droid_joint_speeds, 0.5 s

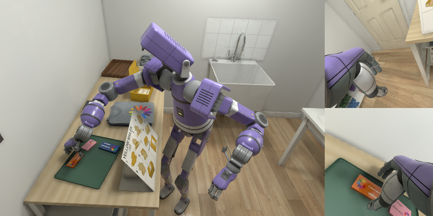R joints 89 39 -89 70 41 -80 104, 597 -330 869, -1 0 -100, 46 -89 -1, 70, tips 15 4 125, 21 89 125, 4 89 125, -13 90 122. L joints -37 32 50 135 64 -55 -12, 251 401 923, 9 0 -100, -99 9 -9, 41, tips 15 -19 124, 21 -75 125, 4 -75 125, -12 -75 122. Torso joints 478. Base. Camera 813 556 1796, -59 -54 -60, -69 72 3

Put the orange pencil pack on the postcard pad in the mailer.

[-0.12, -0.18, -0.09, -0.38, -0.01, 0.26, 0.02, 0.27, 0.000, 0.000, 0.000, 0.000, 0.000, 0.000, 0.000, 0.000, 0.000, 0.000, 0.000, 0.000, 0.00, 0.00, 0.00, 0.00, -0.01, 0.00, 0.00, 0.58, 0.000, 0.000, 0.000, 0.000, 0.000, 0.000, 0.000, 0.000, 0.000, 0.000, 0.000, 0.000, 0.001, 0.000, 0.000, 0.000]
